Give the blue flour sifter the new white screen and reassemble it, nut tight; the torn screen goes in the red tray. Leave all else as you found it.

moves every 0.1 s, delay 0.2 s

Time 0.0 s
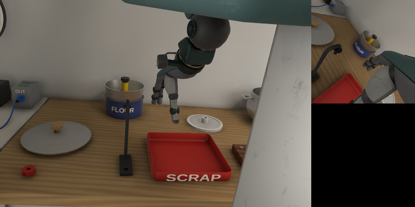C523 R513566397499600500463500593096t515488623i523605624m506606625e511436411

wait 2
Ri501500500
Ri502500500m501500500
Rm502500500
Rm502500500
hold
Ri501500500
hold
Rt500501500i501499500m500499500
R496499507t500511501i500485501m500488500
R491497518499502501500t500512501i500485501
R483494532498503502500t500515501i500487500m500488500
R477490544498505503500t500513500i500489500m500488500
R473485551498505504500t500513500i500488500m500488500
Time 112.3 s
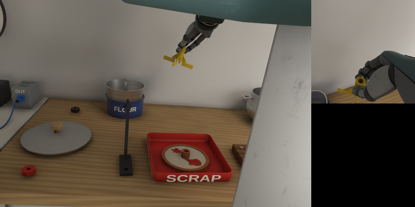C523 R521536452447578534557503582013t515531625i524558625m507560626e535409404

R437514516501486499500
R443521515501488498500
R450526513501489498500
R466528508501493499500
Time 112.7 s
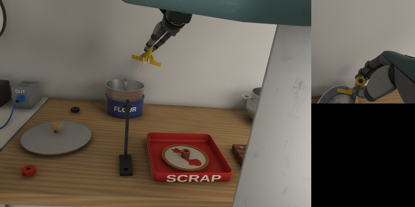C523 R496540459443579523539501592013t515531625i524558625m507560626e522414404

R482525504500496499500
R494516502
hold
hold
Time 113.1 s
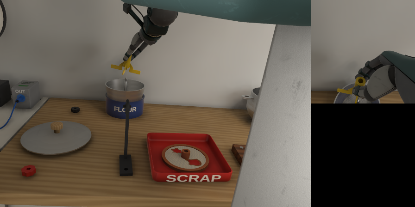C523 R481550463442580517529500596013t515531625i524558625m507560626e513424407

hold
R503509500t502516495i498494498m499488495
R505517500501501500500
R504521500
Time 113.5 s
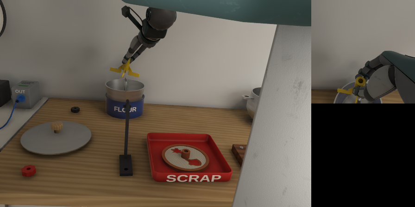C523 R480552464442580517528500596013t515531625i524558625m507560626e513426408

R501520501
R499521500
R498523500500500500500
R498525500
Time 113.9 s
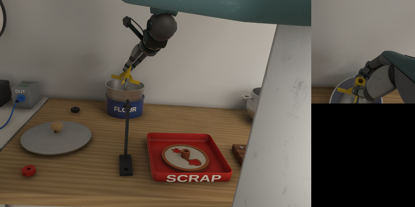C523 R482559464442580518529500596013t516531625i524558625m507559626e512433411

R498526500
R498522499500500500500t499517495i499494498
R499517499
R500510499
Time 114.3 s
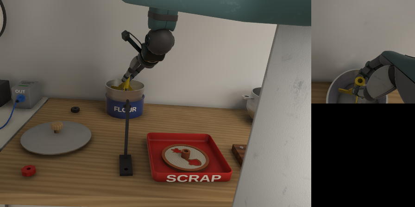C523 R481569464442580518529500596013t516530625i524558625m507559626e511443413

hold
R500501499
hold
Rt500513497i499496499m499491496
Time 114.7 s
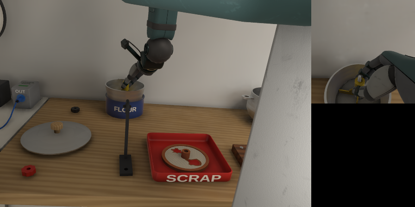C523 R481574464442580518529499596013t515530625i524558625m507559626e511447413

Rt500504499i500499500m499497499
Rt500499500i500501500m500501500
Rt500497500i500503500m500503500
Rt500495500i500505500m501505500
Rt500488499i500515499m500514499
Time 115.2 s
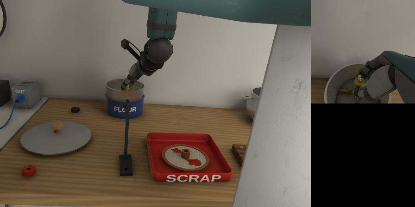C523 R481574464442580518529500596016t516529625i524559626m507561626e511447413

R500499500t500493499i500513499m499512499
Ri500508500m499507500
Rt500501500
Rm500499500
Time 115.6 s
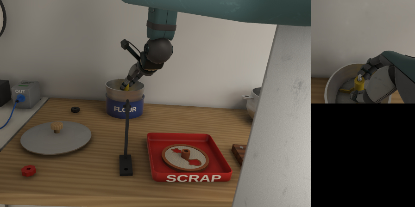C523 R481574464442580518529500596038t515520624i524572625m507573625e511447413

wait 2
R499487500500499499500
R496474499500498498500
R486466497501492494500
R476467494501486489500t499499500
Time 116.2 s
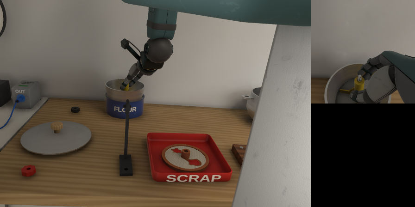C523 R481572464442580517528500596037t516521624i524573626m507573625e511445413

R467476492502481485500
R461486491502478483500i500501500m500501500
R459496490503476483500t500499500
R459502490503476483500t500499500i500502500m500502500
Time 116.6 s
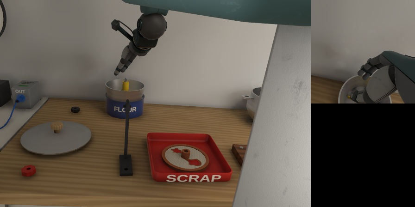C523 R473560462451587509511496599037t515521624i524573626m507573625e508432408

R459510490504475483500m500501500
R459516490504475484500
R459525489504475485500
R461533489504476485500
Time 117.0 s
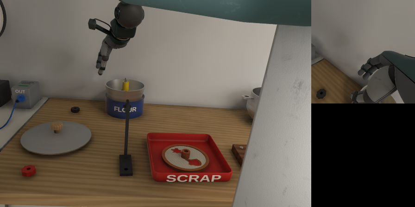C523 R457561458473596499476494597039t515520624i524574626m507574625e499432404

R466542490504478487500
R473547492503483491500
R483543494502490495500
R492532497501495498500
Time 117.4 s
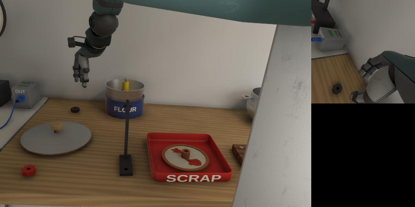C523 R442574455495600498444498583040t515520624i524575626m507574625e490445401

R498517499
hold
R500500500
hold
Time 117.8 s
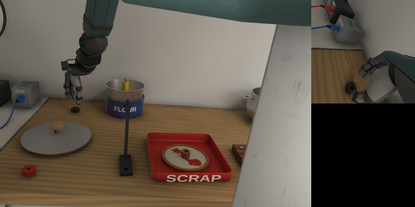C523 R438588454501600500436501577040t515520624i524575626m507574625e488459401

R500501500
R500505500
R501511500
R501514500
R500514501t500505500i500494500m500495500
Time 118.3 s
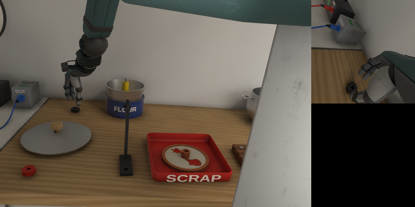C523 R438589454500600500436500577040t515520624i524575626m507574625e488460401

R500514500
R500513500t500505500i500494500m500495500
R501509500t500504500i500494500m500495500
Rt500504500i500494500m500495500
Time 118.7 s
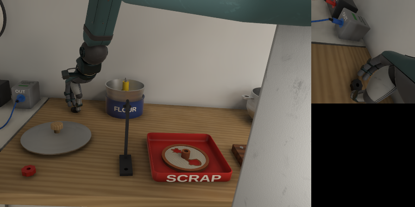C523 R438594454500600500436500577033t515523624i524570626m507571625e488466400

Rt500504500i500494500m500495500
Rt500499500i499493500m500495500
Rt500504499i499497499m500499499
Rt501509497i499496498m500498498
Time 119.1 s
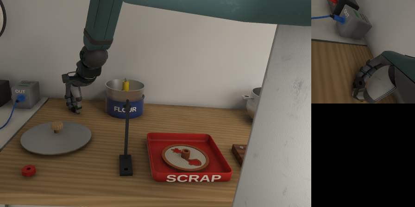C523 R438596454500600500436500577024t515526625i525565626m507566626e488468400

R501500499t501515496i499496498m499497498
R501496500t501513497i499495498
R500486500i499493498m500495498
R500475500t501510498
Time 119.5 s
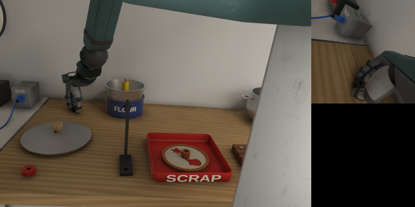C523 R438596454500600500436500577023t515528624i524565626m506566625e488468400

R499470500
R500473500
R500484500
hold
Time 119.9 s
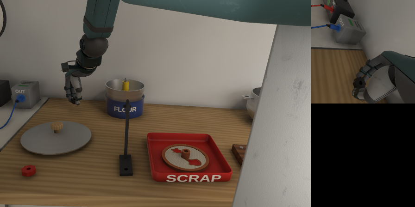C523 R438587454500600500436500577023t515527624i524564625m507565625e488459401

R500499501
hold
hold
hold
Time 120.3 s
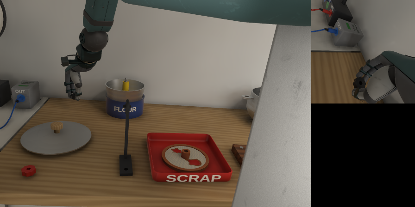C523 R438584454500600500436500577023t515527624i524564625m507565625e488455401

R501487500500500500500
R503471501
R510454503500502500500
R520446505500504500500
R532446509499506500500
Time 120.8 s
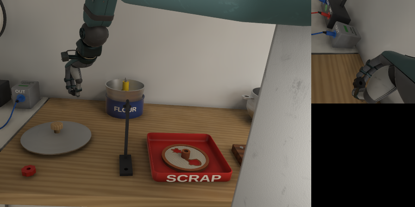C523 R438579454500600500436500577023t515527624i524564625m507565625e488450400

R543452512499508500500
R553464515499510500500
R560476517499512500500
R561493518499512500500
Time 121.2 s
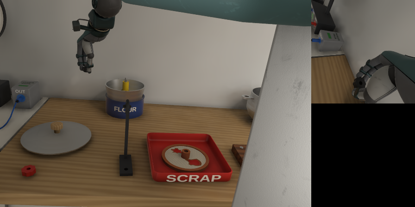C523 R450558457499600500442500582023t515527624i524564625m507565625e496429400

R556506517499511500500
R541516513500508499500
R525520508500505499500
R511514503t502512497m499496499
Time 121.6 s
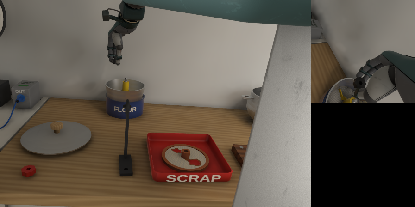C523 R473553462499600499456500590023t515527624i524564625m507565624e508422403

R504506501
hold
hold
R501507500
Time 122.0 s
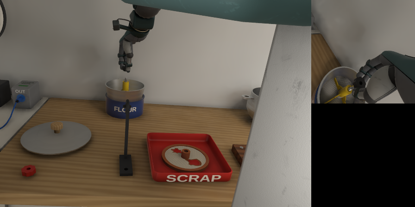C523 R480559464499600499460501592022t515527624i524564625m506565625e510426406

R501515500
R501519500
R500517501501500500500
R500510501
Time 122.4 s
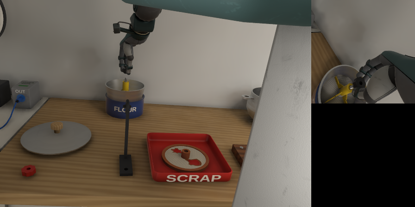C523 R480561464499600499460501592022t515527624i524564625m506565625e510428407

hold
R500500500
hold
R500500500
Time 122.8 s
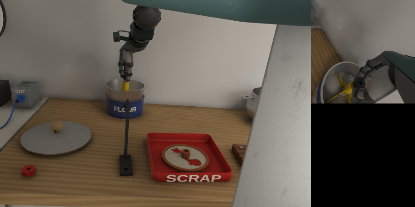C523 R480566464499600500460500592022t515527624i524564625m506565625e509432409

R500502500
R500504500
hold
R500501500500501501500
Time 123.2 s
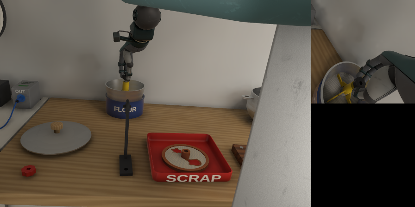C523 R480566464499600500460500592022t515527624i524564625m506565625e509432409

R501501500498506504500
R502502501497513509500
R504502501495522516500
R505502500495529522500
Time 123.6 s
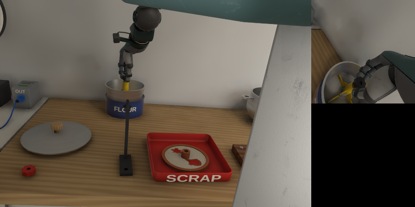C523 R480567464497600499463500593022t515527624i524564625m506565625e509433409

R505503499496532526500
R505503498499531529500
R505504498502529531500t500511497
R505505497505526532500
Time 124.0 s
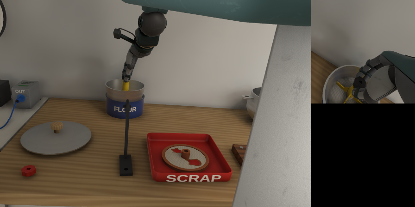C523 R480567464469595500499499600022t515527624i524564625m506565624e511435410

R504504497506519528500
R503502498505512519500t501509498i499495498m501498499
R501499500500501502500t500502500i499498500m500499500
R498497502494490484500t500498500i500501500m500501500
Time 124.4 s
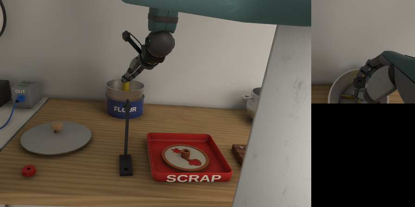C523 R481568464437574522534500594022t515528624i525565626m506565624e511444413

R495495505488478468500t500496500i500502500m500503500
R493495506484467460500t500495500i500504500m500506500
R492495506483459458500t500494500i500507499m500508500
R493497504483453462500m500505500
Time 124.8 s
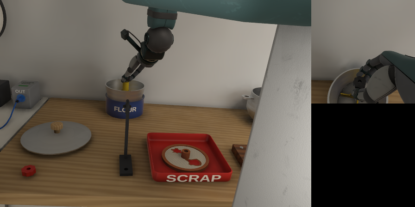C523 R480568464448585511524502597026t515525624i525566626m506566625e511438412

R493499502485449467500t500498501m500502501
R493500500486446472500i499501500
R494500498488443477500t500501500
R495501497490441482500m501500500
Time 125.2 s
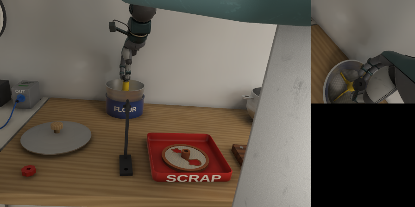C523 R480567465505596473469528591038t515520624i525573625m506573625e509435410

R496502495493440486500
R498501494495439490500
R499501493497438493500
R501500494499438495500i500501500
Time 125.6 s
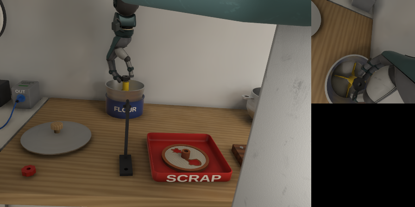C523 R479567464551585484424553538037t515521624i524573625m507572625e504444410

R502500494499438496500t500504499i500499500m500498499
R504500494498438496500t500501500i500498500m500499500
R505501495498438497500t500503500i500499500m500498500
R506500497499437498500t500503500i500497500m500496500
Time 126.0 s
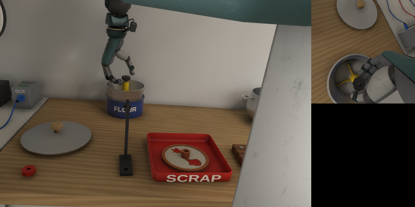C523 R479567463552580530427560467036t515522624i524573625m507572625e501443408

R507499498499437498500i500496500m500495500
R507499499499440499500t500503500m500495500
R506500501499450499500t500503500i500496500m500495500
R504501501500463500500i500496500m500495500
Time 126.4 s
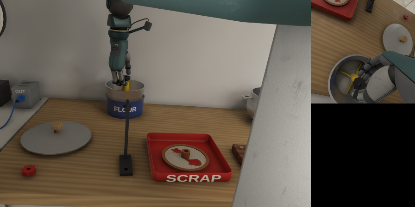C523 R480567463513579559482561423029t515525624i524570625m507568625e502439407

R502500501500480500500t500503500i500496500m499500500
R500499501500492500500i500496501m500501500
R500500501t500503500i500496500
Rt500503501i500501500
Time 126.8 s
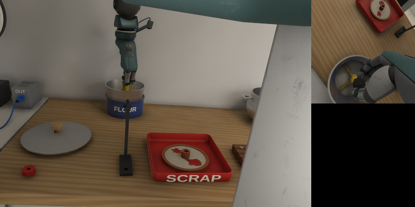C523 R480567463481580557525560424023t515528624i524565625m507565626e504436408

R500500500500503500500t499500500i500497499m500498499
R499500499500512500500t500505499i500495499m500496499
R498500498500525500500
R496500497500541500500t501508498i499494499m500496499
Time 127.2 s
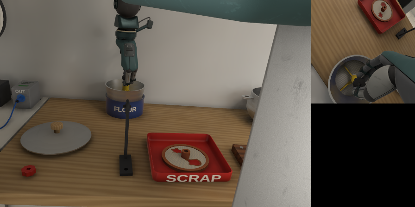C523 R480567463481580557525560424021t515529625i524565626m507566625e504436408

R494500498500553501500t502509498m499495499
R493500500501559501500i499494498m499495498
R493500502501560502500t503510497i499493498m499494498
R494500503501561502500t503511497m500494498
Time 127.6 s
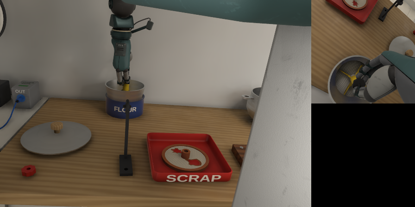C523 R480567462512580560484561422017t514531624i524562626m507564625e502438407

R495500505501561503500
R496500506501561504500i499493498
R498500507501561504500
R500500507501560505500
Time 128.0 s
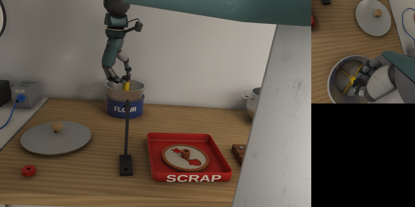C523 R479567463551580533430560462016t515532624i524562626m506564625e501443408

R502500507501560506500
R504500507501560506500
R505500506500561506500
R506500505500561506500
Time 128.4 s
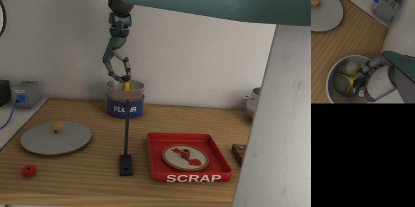C523 R479567464554583486422555530016t514532624i525562626m506564626e503445410

R508501504499560506500t503509498i498491497m500492497
R509501503499560506500
R509501501498560506500
R509501500497561506500
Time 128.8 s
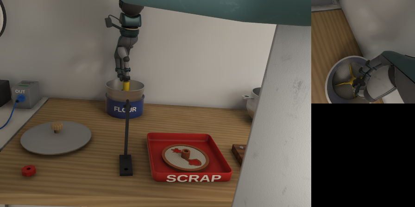C523 R479567465519586452467551579016t515532624i525563626m506564626e508444412

R509501498496561505500
R508501497496560504500m499494497
R507501495496560504500
R506501494496560503500
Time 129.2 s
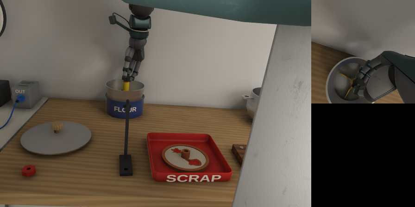C523 R481567465470583454534555576016t516532624i525562626m507563626e511441412

R505501493495561502500
R503500493495561502500
R501500493496560501500
R498500493496560501500
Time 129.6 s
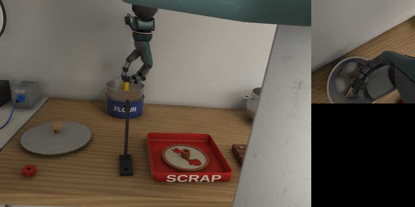C523 R482567464440579489576561523016t516531624i525562626m506562625e512437411

R496500493497559500500
R494500495498549500500
R494500498498536500500t502508498i498495499m500496499
R496500500499520500500t501503499i499498499m500499499
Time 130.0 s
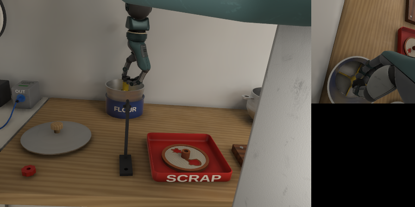C523 R482567463449579535566562457015t515532624i524561625m506563625e508435409

R497500501500507500500t500498500i500501500m500501500
R498500501500490500500t500496500i501502499m500503499
R500500501500475500500t500494501i500504500m500504500
R502501502501459500500t499488500i500511499m500510500
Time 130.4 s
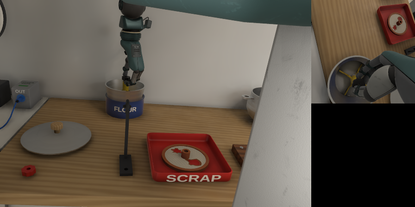C523 R481567463464579549547561436017t516531624i524563626m506564625e506435408

R504500504502447500500t499489500i499511499m500507500
R505500505503441500500t499494500i499506500m500504500
R503500506504439499500t500499500i499501500
R501500506504440499500i500498500
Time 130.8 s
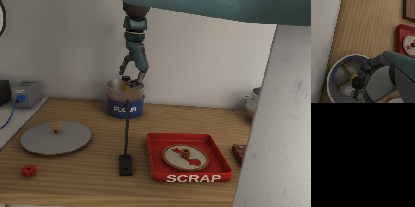C523 R480567463444579526573561469036t515521624i524573625m506572625e508435410

R499499507505440498500
R498499506505440498500t500501500i500499500
R496499506505439497500
R494500504505439496500
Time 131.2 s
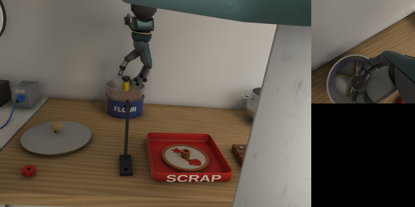C523 R481567463443580480571560537038t515520624i524573625m506573625e511437412

R493500503505440496500
R493499502504440495500
R493499501504439495500
R493500499503439494500
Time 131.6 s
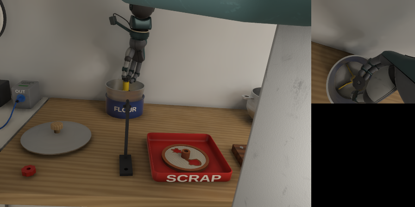C523 R481567464480584450520553582037t515521624i524573625m506573625e511441412

R492500498502440494500
R493500496501440494500
R494500496501440494500
R496500495500439494500
